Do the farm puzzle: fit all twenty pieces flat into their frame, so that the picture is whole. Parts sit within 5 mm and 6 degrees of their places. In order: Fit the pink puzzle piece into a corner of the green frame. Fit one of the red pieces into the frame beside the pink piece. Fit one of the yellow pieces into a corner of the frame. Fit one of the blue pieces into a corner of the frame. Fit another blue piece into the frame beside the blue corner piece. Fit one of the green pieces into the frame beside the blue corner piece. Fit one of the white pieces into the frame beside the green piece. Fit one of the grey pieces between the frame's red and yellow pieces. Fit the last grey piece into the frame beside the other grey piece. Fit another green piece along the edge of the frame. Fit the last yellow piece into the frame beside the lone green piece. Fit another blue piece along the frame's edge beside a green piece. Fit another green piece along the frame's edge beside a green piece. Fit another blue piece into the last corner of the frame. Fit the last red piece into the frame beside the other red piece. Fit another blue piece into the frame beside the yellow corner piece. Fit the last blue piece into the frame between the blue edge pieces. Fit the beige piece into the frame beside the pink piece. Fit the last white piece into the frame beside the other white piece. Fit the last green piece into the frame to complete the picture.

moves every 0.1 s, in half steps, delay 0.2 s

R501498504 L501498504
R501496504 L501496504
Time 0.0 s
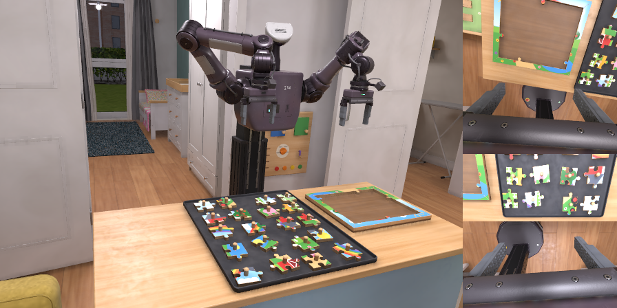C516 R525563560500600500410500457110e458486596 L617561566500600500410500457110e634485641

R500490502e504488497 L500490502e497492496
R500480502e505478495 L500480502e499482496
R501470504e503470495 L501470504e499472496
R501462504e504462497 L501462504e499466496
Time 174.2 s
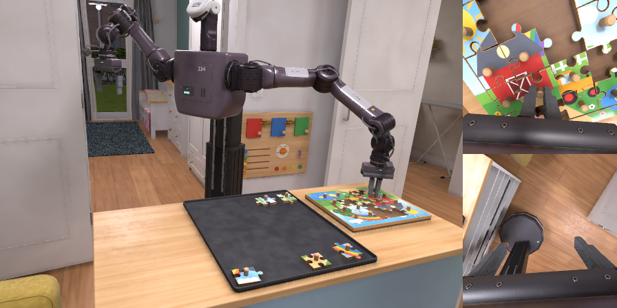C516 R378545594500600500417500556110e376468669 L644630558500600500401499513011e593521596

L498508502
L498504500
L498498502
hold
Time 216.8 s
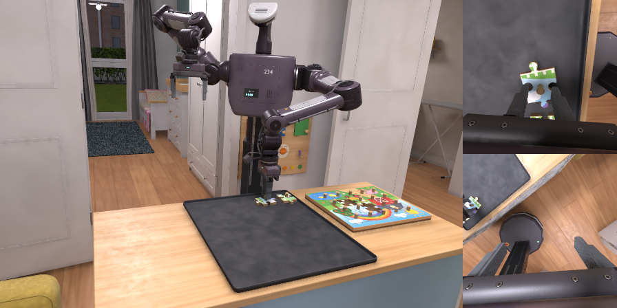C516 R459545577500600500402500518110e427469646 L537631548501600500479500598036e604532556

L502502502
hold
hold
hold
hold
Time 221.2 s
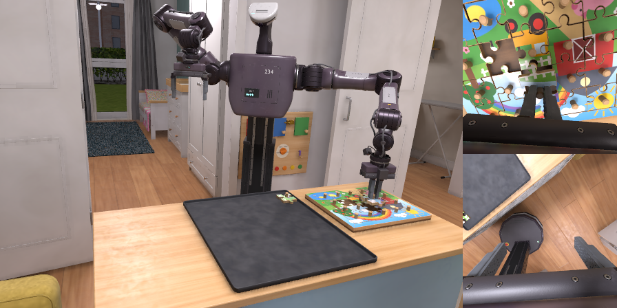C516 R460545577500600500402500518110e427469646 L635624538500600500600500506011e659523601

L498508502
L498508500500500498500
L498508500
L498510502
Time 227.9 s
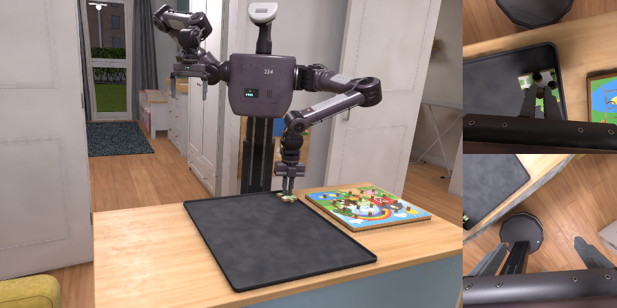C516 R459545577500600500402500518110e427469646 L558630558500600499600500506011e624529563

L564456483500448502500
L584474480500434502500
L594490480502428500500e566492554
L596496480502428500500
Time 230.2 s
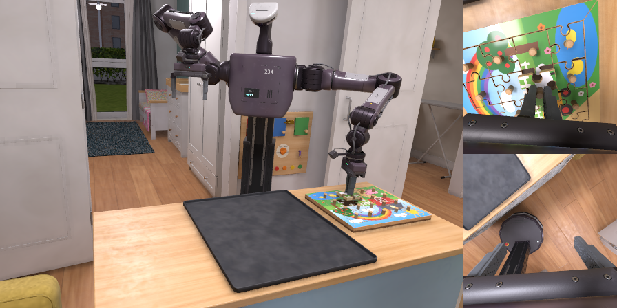C516 R460545577500600500402500518110e427469646 L615624547500600500495500600011e658525600

L500504502
L500508502
L500510502
L500510502
L498510502
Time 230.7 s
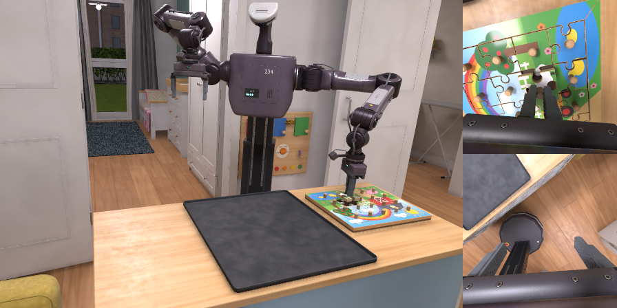C516 R460545577500600500402500518110e427469646 L615625547500600500495500600011e658525599

L498508502
L500508502
L500510502
L498510502
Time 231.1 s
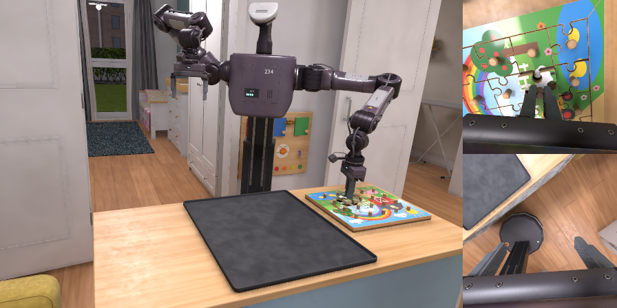C516 R460545577500600500402500518110e427469646 L615628547500600500495500600011e658526598

L498508502
L498508502
L498510502
L500510502e496494488
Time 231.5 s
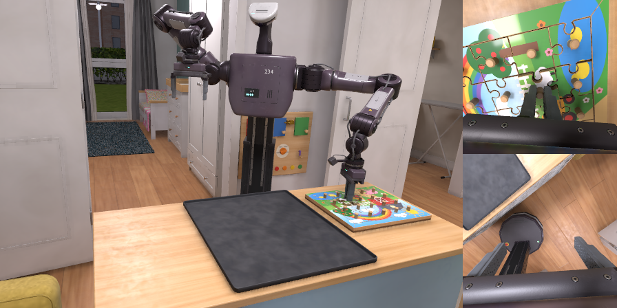C516 R460545577500600500402500518110e427469646 L615630547500600500495500600011e657526598

L500508502e494498491
Le497498492
hold
hold
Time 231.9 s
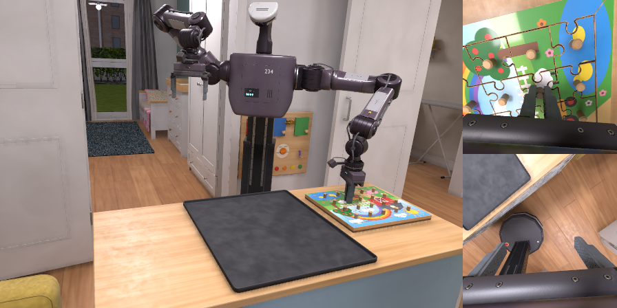C516 R460545577500600500402500518110e427468646 L615632547500600500495500600011e657526596

L498498502500500500525
hold
hold
hold
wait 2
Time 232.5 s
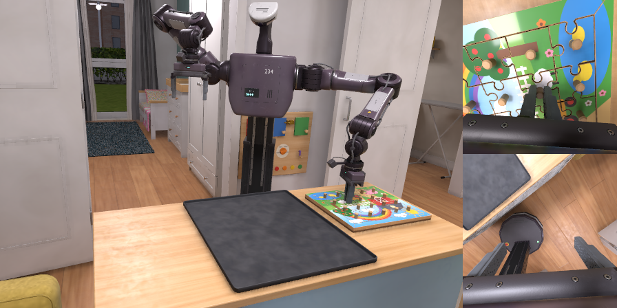C516 R460545577500600500402500518110e427468646 L615632547500600500495500600016e657526596

hold
hold
L500476502
L502454502
L512440496500498500500
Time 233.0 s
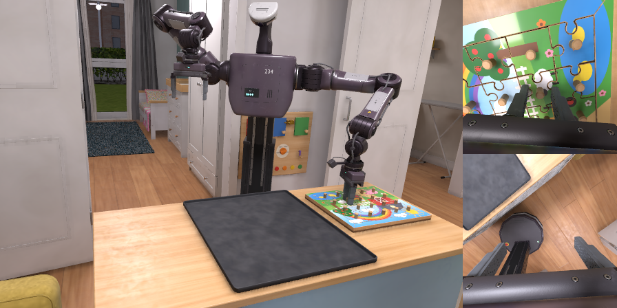C516 R460545577500600500402500518110e427468646 L615632547500600500495500600036e657526596

L527434490500494500500
L547434478500490500500
L564440469500488498500
L571442466500486500500
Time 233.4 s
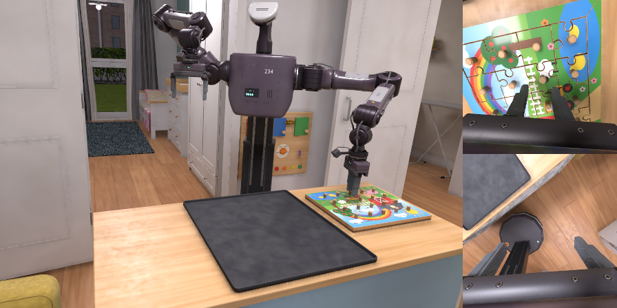C516 R460545577500600500402500518110e427468646 L618620546500600500493500600036e659524601

L570444468500486500500
L555456475500488500500
L538468484500492498500
Re501500496 L530474487500494498500e496486488
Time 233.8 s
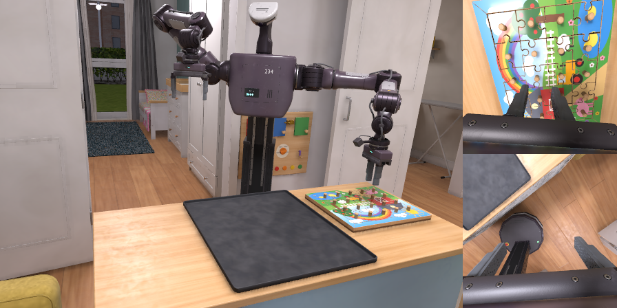C516 R460545577500600500402500518110e427468645 L634607538499600500483500599036e660523605

L528474487500494500500e494480487
Re499498494 L536468482500494500500e494472487
L545464480502492498500e491464483
L549458476500490498500e489462484
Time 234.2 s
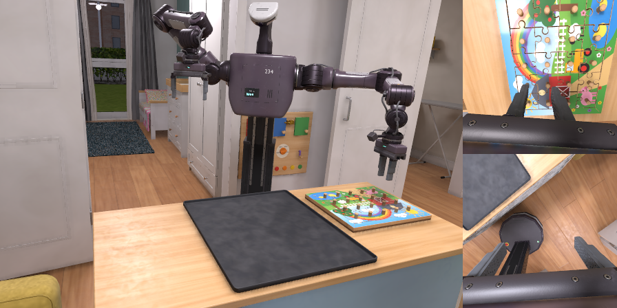C516 R460545577500600500402500518110e426468645 L641601534499600500477500597036e660520604

L538466484500492500500e492472487
L525476492498494498500e495484493
hold
L500496500
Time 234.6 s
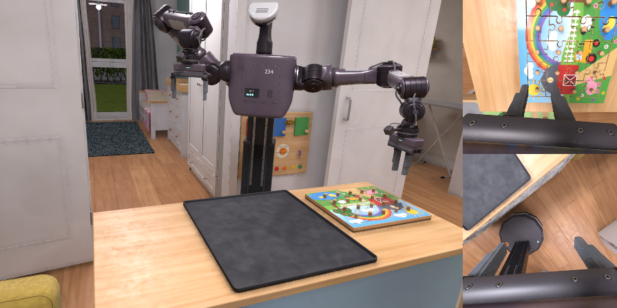C516 R460545577500600500402500518110e426469645 L651594530499600500472500596036e659514602

hold
L498498502500500500500
hold
hold
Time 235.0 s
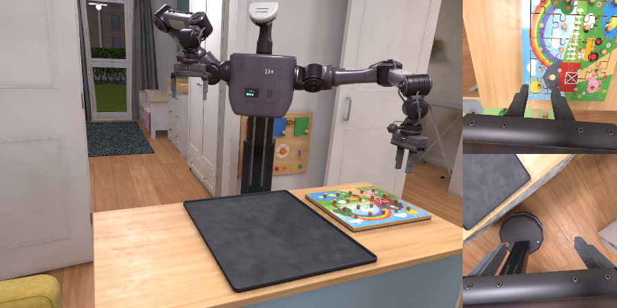C516 R460545577500600500402500518110e426469645 L652593529500600499470501596036e659513602

hold
hold
hold
hold
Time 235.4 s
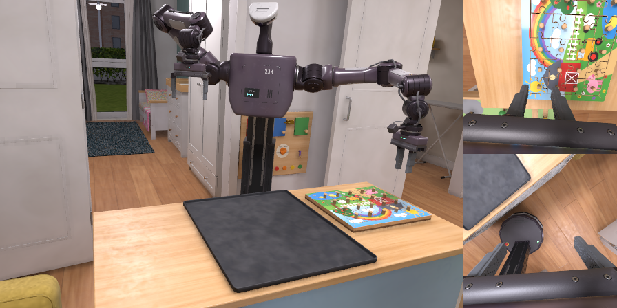C516 R460545577500600500402500518110e426469645 L652593529500600500470500596036e659513602

hold
hold
hold
hold
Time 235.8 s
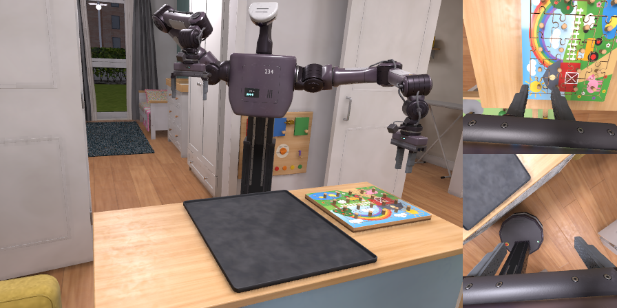C516 R460545577500600500402500518110e426469645 L652593529500600500470500596036e659513602

done
